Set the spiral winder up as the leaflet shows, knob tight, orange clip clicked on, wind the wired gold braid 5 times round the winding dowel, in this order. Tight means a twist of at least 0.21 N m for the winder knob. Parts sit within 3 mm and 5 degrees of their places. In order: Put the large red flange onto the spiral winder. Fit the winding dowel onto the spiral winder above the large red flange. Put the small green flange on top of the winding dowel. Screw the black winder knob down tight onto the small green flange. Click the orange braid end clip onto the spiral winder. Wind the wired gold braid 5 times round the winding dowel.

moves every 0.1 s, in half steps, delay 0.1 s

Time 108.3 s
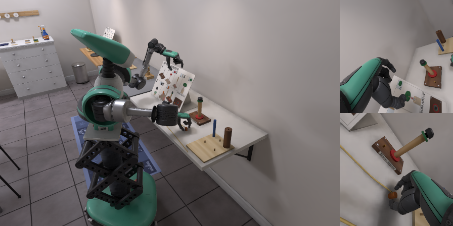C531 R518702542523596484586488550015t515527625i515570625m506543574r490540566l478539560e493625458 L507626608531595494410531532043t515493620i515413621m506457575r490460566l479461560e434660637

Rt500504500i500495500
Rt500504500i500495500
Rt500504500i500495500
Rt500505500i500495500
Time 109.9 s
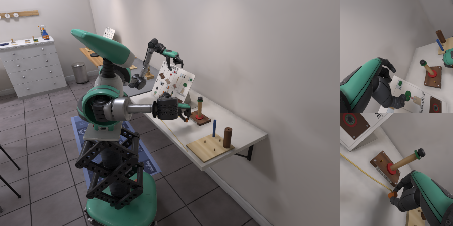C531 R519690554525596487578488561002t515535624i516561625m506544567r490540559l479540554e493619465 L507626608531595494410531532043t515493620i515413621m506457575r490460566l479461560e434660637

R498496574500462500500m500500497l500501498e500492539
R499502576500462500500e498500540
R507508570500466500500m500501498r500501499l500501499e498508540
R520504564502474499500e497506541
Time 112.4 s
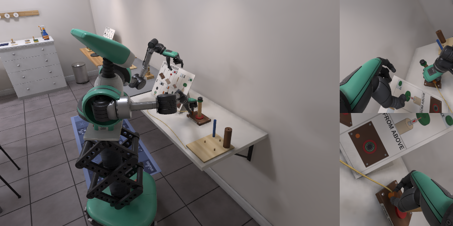C531 R530697582528596497551488585003t515535624i516561625m507545563r490543556l478542551e492625483 L507626608531595494411531532043t515493620i515413621m506457575r490460566l479461560e434660637

hold
hold
hold
R500504500
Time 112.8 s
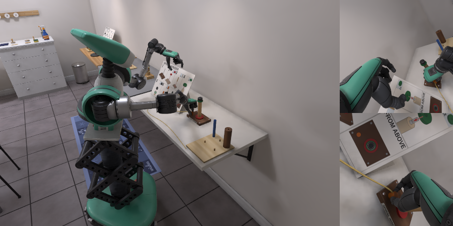C531 R531698582529596497551488585003t515535624i515561625m507545563r490543556l478542551e492624483 L507626608531595494411531532043t515493620i515413621m506457575r490460566l479461560e434660637

R500510500
R500514500
R500520500
R500524500
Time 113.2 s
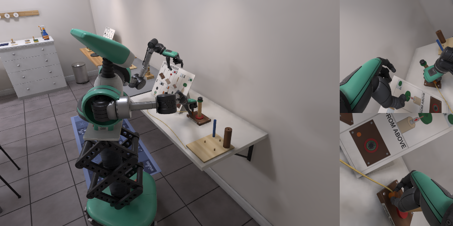C531 R530698582529596497551487585003t514535624i515561625m507545563r490543556l478542551e492625484 L506625607531595494411531532043t515493620i515413621m506457575r490460566l479461560e434660637

R500526500
R501526497
R501528497
R503528498
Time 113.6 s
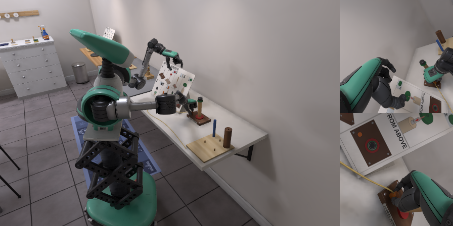C531 R530699582529596498551486585002t511536623i515561625m507545563r490543556l478542551e492626484 L506625607531595494411531532043t515493620i515413621m506457575r490460566l479461560e434660637

R503530498
hold
hold
hold
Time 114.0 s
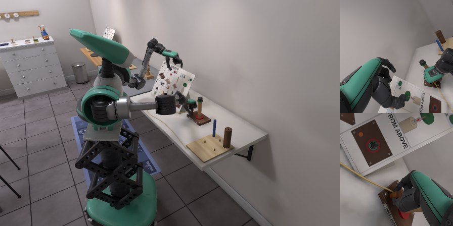C531 R530699582530595498551486585001t509536623i515561625m507545563r490543556l478542551e492626484 L506625607531595494411531532043t515493620i515413621m506457575r490460566l479461560e434660637

R505528497
R505532497
R505534497
R504532495
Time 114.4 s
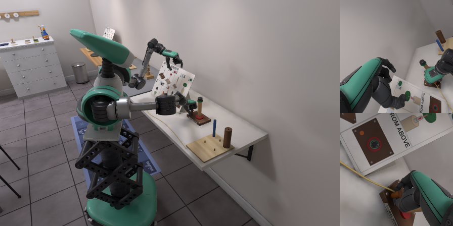C531 R530700582530596498551487585001t506537622i516560625m507545563r490543556l478542551e492627484 L506625607531595494411531532043t515493620i515413621m506457575r490460566l479461560e434660637

R505534497
R505538497
hold
R505540497
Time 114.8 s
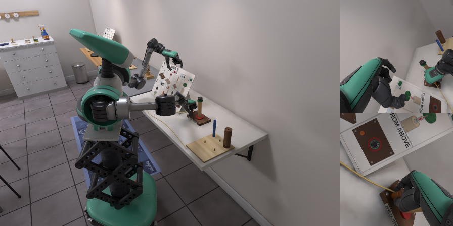C531 R530700582530595498551486585000t506537622i516560625m507545563r490543556l478542551e492628484 L506625607531595494411531532043t515493620i515413621m506457575r490460566l479461560e434660637

hold
R504542495
hold
hold
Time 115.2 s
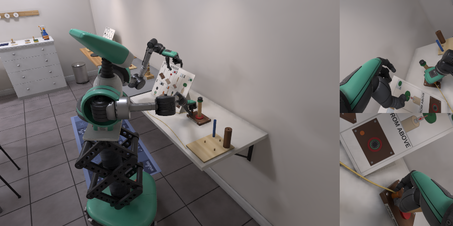C531 R530700582531595498551485585000t505537622i516560625m507545563r490543556l478542551e492628484 L506625607531595494411531532043t515493620i515413621m506457575r490460566l479461560e434660637

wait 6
R505538497
R505534497t510524490i505475489e497522499
Rt503509498i501491498e497522499
Rt500499500i500501500
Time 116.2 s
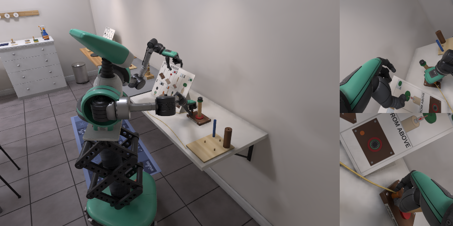C531 R530700582530595498551486585001t505536622i516560624m507545563r490543556l478542551e492629483 L506625607531595494411531532043t515493620i515413621m506457575r490460566l479461560e434660637

Ri500502500
Rt502499500i500503500
Rt502498500i500503501
Rt504492501i500507501m500500502r500499502l500499501
Rt508488502i499510502m500497504r501497503l501498505
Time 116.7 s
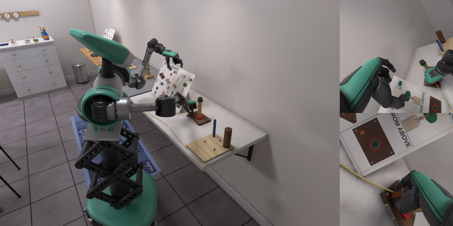C531 R530700582530595498551486585003t504535621i516561623m507544563r490542556l478542551e492629483 L506625607531595494411531532043t515493620i515413621m506457575r490460566l479461560e434660637

Rt512487503i499513502m500499507r500498506l500498503
R504530495t515485504i499515503m500500504l501498505
R504528495t517484505i499516503m500500503r500500503l500500503
R501514497t515486505i500506502m499501506r500500505l501499505
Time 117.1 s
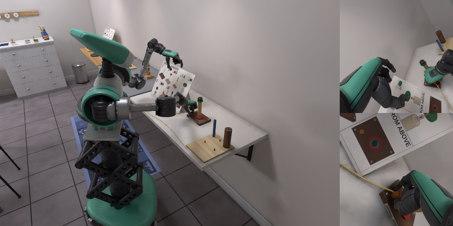C531 R531700582530595497551487585010t507534620i515574626m507543569r490540562l478540556e492629484 L506625607531595494411531532043t515493620i515413621m506457575r490460566l479461560e434660637

R501498497498500504500t510498503i501492499m500500505
R500488500495500506500t508511498i503476494m500501501r500501500l501500500
R503480501490502510500t507525491i505466488m500500497r500500497l501500497e498492511
R507476503486502512500t501492502i499502501m500500501r500500501l500500501e495502518
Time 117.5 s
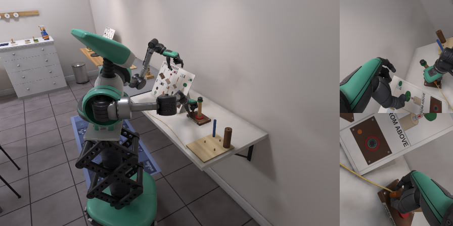C531 R531698582526596493552493585003t515534622i519561623m506544572r490540563l479540558e492627484 L507626608531595494410531532043t515493620i515413621m506457575r490460566l479461560e434660637

R506484501482500513500t500489502i496508502r500500502l500500502e493510522
R503494501487498509500t501487502i492510502r500500502l500500502
Rt500494501i496505501r500500501
R500500500t500499500i499501500
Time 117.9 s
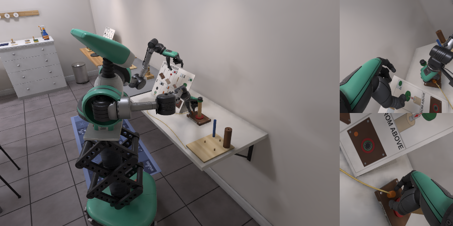C531 R532696582520597485551503586019t515523624i515570626m507543574r490540565l479539559e491628488 L507625608531595494411531532043t515493620i515413621m506457575r490460566l479461560e434660637

Rt500506500i500496500
Rt500508500i501493500
R500500500t500506500
Rt500505500i501493500
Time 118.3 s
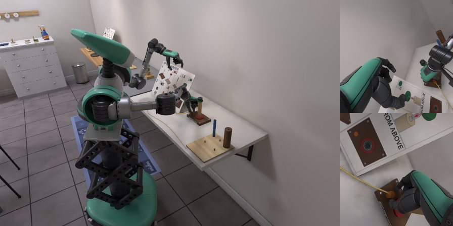C531 R532696582520597485551503586009t515530625i515564626m507543574r490540566l479539559e491628488 L507625608531595494411531532043t515493620i515413621m506457575r490460566l479461560e434660637

Rt500504500i501493500
Rt500505500i501494500
Rt500503500i500497500
Rt501510497i502489496m500500499r500500499l500500499
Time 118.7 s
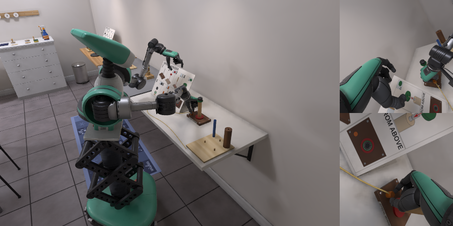C531 R532696582520597485551503586005t515532625i516560627m507543574r490540566l479539559e491628488 L507625608531595494411531532043t515493620i515413621m506457575r490460566l479461560e434660637

Rt502520492i503479491m500500497r500500497l500500497
Rt503527488i505473486l501500497
Rt503527488i505474487m500500497r500500497
Rt504528488i506473487m500500497r500500497l501501498
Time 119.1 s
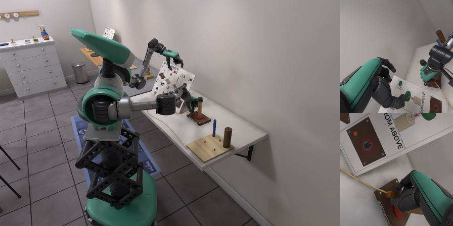C531 R532696582520597485551503586000t514535624i516557625m507544571r490540563l479539557e491628488 L507626608531595494411531532043t515493620i515413621m506457575r490460566l479461560e434660637

Rt505530487i506470485m500500497l500500498
Rt506524487i507468482m500500497r500500497l500500498
Rt506516491m500500497r500500497l500500498
Rt506516491
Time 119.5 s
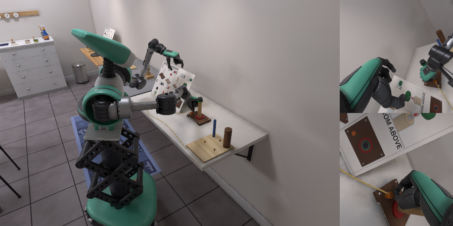C531 R533696582520597485551503586000t512550618i516554624m507544568r490540560l479540554e491628488 L507626608531595494410531532043t515493620i515413621m506457575r490460566l479461560e434660637

R493494497t506509497i505477489m499500500r500500501l501500500
R493486497t505493503i501494497m500500505l500500503e500506490
R489480498503500498500t504482506i499506501r500501505l500499504e503508486
R486478497505500497500t504482506i499507501m500500503e503508483
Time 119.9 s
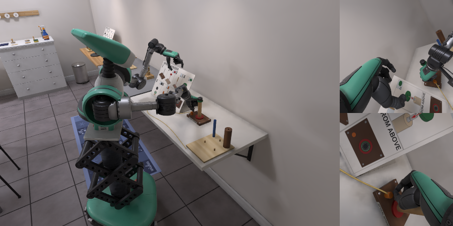C531 R531694582520597486551502586000t512545620i516555624m507543571r490540561l479539556e491629486 L507626608531595494410531532043t515493620i515413621m506457575r490460566l479461560e434660637

R492486498t503487504m500500502r500500504e502510489
R494498499501500497500m500500502l500500502e501514494
Rr500500502
Rt500499500m500500502
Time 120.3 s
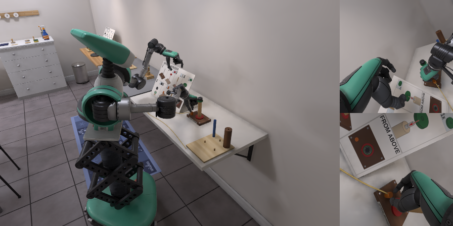C531 R530692582522597487551500586006t515532624i515562626m507544573r490540565l478539558e491631485 L507626608531595494410531532043t515493620i515413621m506457575r490460566l479461560e434660637

Rl500500501
Rt500505500i501494500
hold
Ri501493500
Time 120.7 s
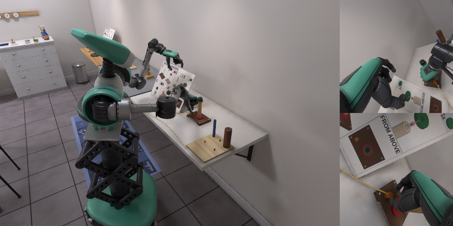C531 R530692582522597487551500586001t515535624i516558626m507544574r490540566l478539559e491631485 L507625608531595494411531532043t515493620i515413621m506457575r490460566l479461560e434660637

Rt500505500i501494500
Rt500504500i501494499
Rt499504500
Rt500505500
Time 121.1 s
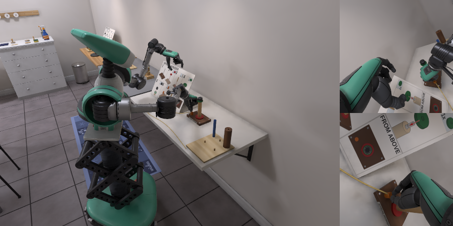C531 R530692582522597487551500586000t515539625i517552626m507544574r490540566l478539559e491631485 L507626608531595494411531532043t515493620i515413621m506457575r490460566l479461560e434660637

Rt500507498i501492498m500500499
Rt501509497i501490497m500500497r500500497l501501497
Rt500504498i500494498
Ri501495498m500500497
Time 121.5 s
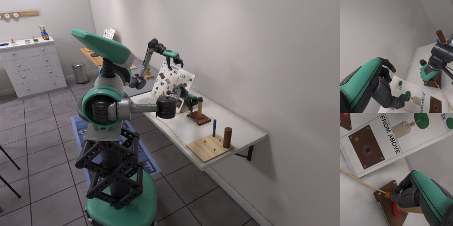C531 R530692582522597487551500586000t515540625i517550625m507544572r490540564l479540557e491631485 L507626608531595494410531532043t515493620i515413621m506457575r490460566l479461560e434660637

R501500502t501504499i501497499m500500497r500500497l500500498
R504504502t500504499i500501500m500500499r500500499l500499500e497512502
R506508501m500500501r500500501l500500501e496520501
R502510499501502502500t500504499m500500503r500500503l500500502e496522501
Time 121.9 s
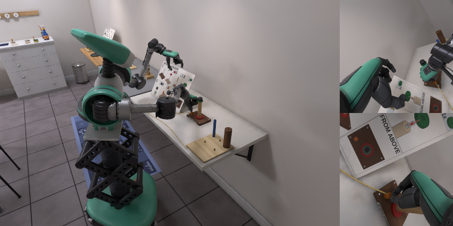C531 R531693582522597487551500586000t515538625i517549625m507544570r491540562l479539556e491633485 L507625608531595494411531532043t515493620i515413621m506457575r490460566l479461560e434660637

R500510500i500502500l500500502e497520499
R500510500500500500500m500500502e497520499
R501508497r499500501l500500501e497516499
R502500499t500506498i500499500e500494500
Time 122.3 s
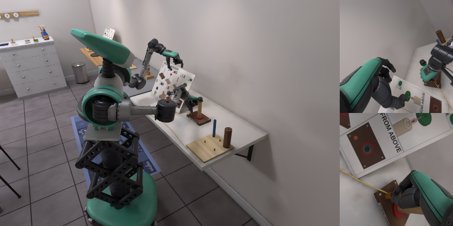C531 R531694582522597487551500586000t515538625i517549625m507544573r490540565l479539558e490636485 L507625608531595494411531532043t515493620i515413621m506457575r490460566l479461560e434660637

R500500500t501508498i501497499
R500500500t501510497i501495498m500500499r500500499
Rt504531486i506473485m500500497r500500497l501500497
Ri505472485
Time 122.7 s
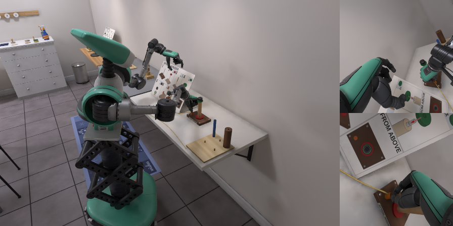C531 R531694582522597487552500586000t514541624i517550625m507544572r490540564l479539558e490635485 L507626608531595494411531532043t515493620i515413621m506457575r490460566l479461560e434660637

Rm500500497r500500497
R499504498t505526487i506475487m500500497r500500497l501501498
R499508498t504517493i504484493m500500497l500501498
R501514497t503508496i502493497m500500497r500501497l500500498
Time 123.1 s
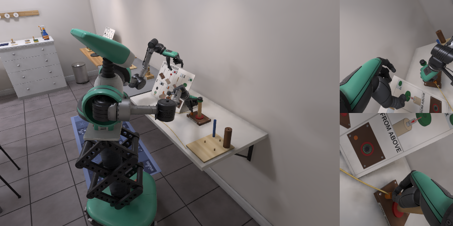C531 R531694582522597487552499586000t512542624i517550625m507544568r490540560l479540555e490635485 L507625608531595494411531532043t515493620i515413621m506457575r490460566l479461560e434660637

R502520499t502502499i501499500m500500497r500501497l500500498
R501526497t502502498m500500497l500501498
R501530497m500501499r500501499l500501499
R499534496t501504498i501500500m500500501r500501501l500500501
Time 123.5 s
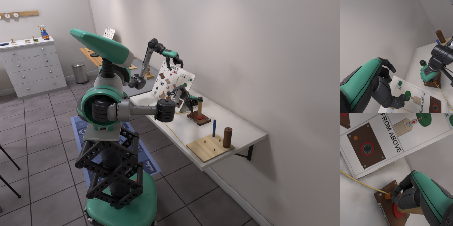C531 R531694583523597488551498586000t513538624i517549625m507544565r490541558l478541552e490636485 L506625607531595494411531532043t515493620i515413621m506457575r490460566l479461560e434660637

R499536496i501501500m500500502r500500502
R499538496t501505498m500500502l501499502
R499540496t501505498m500500502
Rt502514496i502495498r500500501
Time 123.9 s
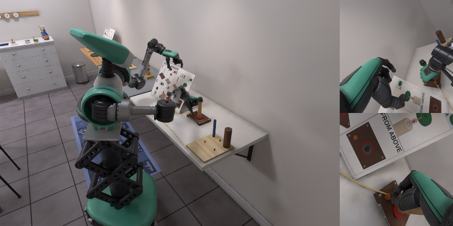C531 R531694583523597489551497586000t513536624i518546624m507544567r490541560l479540554e490636485 L506625607531595494411531532043t515493620i515413621m506457575r490460566l479461560e434660637

R498540494t504525491i504485492
Rt505531486i505479487m500500498r500501498l500501499
Ri504479487m500500497l500501498
R499542491t507529487i506477486
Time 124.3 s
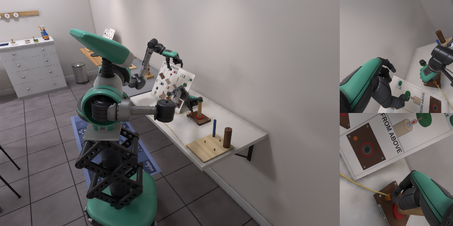C531 R531694583523597489551497586000t510541623i518546623m507544566r490542559l479541553e490636485 L506625607531595494411531532043t515493620i515413621m506457575r490460566l479461560e434660637

Rt508528488i505479488m500500497r500501498l500501498
Rt509522491m500501498
R492534488t509516493m500501498r499501498
R492522488t509516493l500500499e497520495
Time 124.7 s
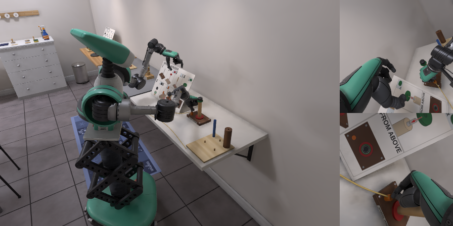C531 R532694584523597489551498586000t508553619i518543622m507545564r490543557l478542552e490636486 L506625608531595494411531532043t515493620i515413621m506457575r490460566l479461560e434660637

R495506489i504480489e497522492
R496484491
R489466488501504502500t508514494i503487492
R470460482508514502500t507500500i501502499m500500502r500498502l501499502
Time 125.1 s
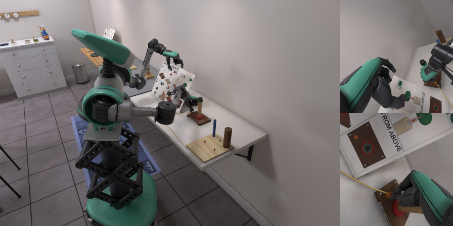C531 R530691582521597488552499585000t509552620i519538620m507546564r489543556l478542551e490638483 L507626608531595494410531532043t515493620i515413621m506457575r490460566l479461560e434660637

R453470467516522501500t506481505i498522503m500497505r500499504l501498505
R444476461519526504500t505472506i497532504m500499507r501498508
R444480461518526505500t504472506i497530505m500499505r500499505l500499504
R454486469515522504500i498521503m500500506
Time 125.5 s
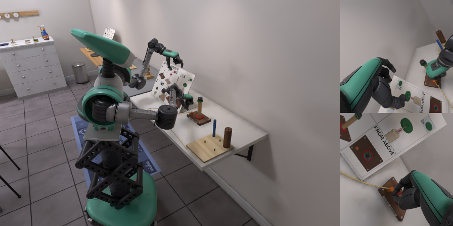C531 R519686575518598496566490574009t513530625i517564624m507544570r490541563l478540556e491640472 L507625608531595494411531532043t515493620i515413621m506457575r490460566l479461560e434660637

R467490481509516503500i499506501r500500502l500500502e500504478
R484496491504508502500t501498500
Ri499500501r500500502l501500502
Rt501501499r500500502
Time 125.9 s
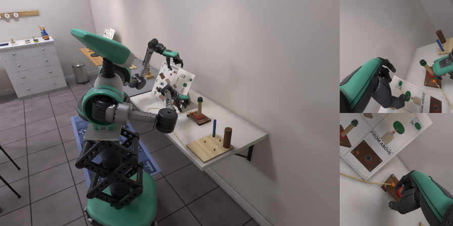C531 R515685572517599499572488569019t514523626i516571625m507543574r490541565l478539558e491640469 L507625608531595494411531532043t515493620i515413621m506457575r490460566l479461560e434660637

hold
Rt501501499i499499500l500500501
hold
Rt500497500i499503501
Rt500488501i499514502
Rt500475501i500526501
